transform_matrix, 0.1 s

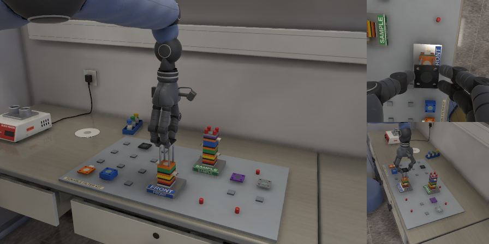R 626 -584 190, -1 0 -100, -91 -41 1, 40, tips 0 -34 177, 15 28 178, -15 29 178. Base. Camera 77 -1228 552, 65 68 -34, 73 -68 2
matrix: 0.406 -0.914 -0.009 0.626 -0.914 -0.406 0.000 -0.584 -0.004 0.008 -1.000 0.190; gripper: 0.040; thumb: 0.000 -0.034 0.177; index: 0.015 0.028 0.178; middle: -0.015 0.029 0.178
base: 0.000 0.000 0.000

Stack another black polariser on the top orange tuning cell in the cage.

matrix: 0.404 -0.915 -0.009 0.625 -0.915 -0.404 0.000 -0.583 -0.003 0.009 -1.000 0.187; gripper: 0.025; thumb: 0.000 -0.028 0.175; index: 0.015 0.025 0.177; middle: -0.015 0.025 0.177
base: 0.000 0.000 0.001
